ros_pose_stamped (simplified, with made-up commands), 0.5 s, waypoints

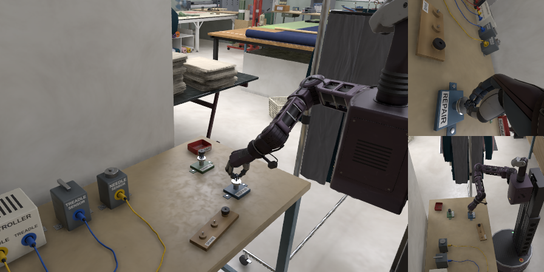R 452 -50 70, 23 -24 -94, 73 68 0, 11, tips 13 27 104, 20 51 106, 6 51 105, -8 34 51, -18 34 46. Base. Camera -49 740 667, 57 -69 -44, -76 -64 2
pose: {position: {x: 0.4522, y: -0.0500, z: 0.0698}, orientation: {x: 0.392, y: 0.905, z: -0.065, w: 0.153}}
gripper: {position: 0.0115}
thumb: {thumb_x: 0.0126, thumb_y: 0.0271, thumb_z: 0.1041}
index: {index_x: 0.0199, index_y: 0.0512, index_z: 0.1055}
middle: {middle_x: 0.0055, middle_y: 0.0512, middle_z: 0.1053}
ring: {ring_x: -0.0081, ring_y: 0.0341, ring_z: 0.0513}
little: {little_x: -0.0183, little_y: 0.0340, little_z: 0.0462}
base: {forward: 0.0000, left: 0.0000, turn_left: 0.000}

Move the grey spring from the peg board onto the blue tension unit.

pose: {position: {x: 0.4521, y: -0.0492, z: 0.0623}, orientation: {x: 0.392, y: 0.905, z: -0.065, w: 0.153}}
gripper: {position: 0.0000}
thumb: {thumb_x: 0.0126, thumb_y: 0.0311, thumb_z: 0.1032}
index: {index_x: 0.0194, index_y: 0.0482, index_z: 0.1049}
middle: {middle_x: 0.0054, middle_y: 0.0488, middle_z: 0.1042}
ring: {ring_x: -0.0081, ring_y: 0.0341, ring_z: 0.0512}
little: {little_x: -0.0181, little_y: 0.0340, little_z: 0.0461}
base: {forward: 0.0000, left: -0.0001, turn_left: 0.000}
